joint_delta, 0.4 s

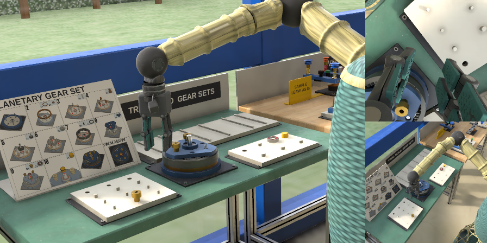R joints 119 26 65 100 -66 -75 135, 723 -5 137, 0 0 -100, 94 35 0, 42. Torso joints 559. Camera -224 1076 615, 59 -75 -28, -79 -61 -6

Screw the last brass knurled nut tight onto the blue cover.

R471444528487490507387500
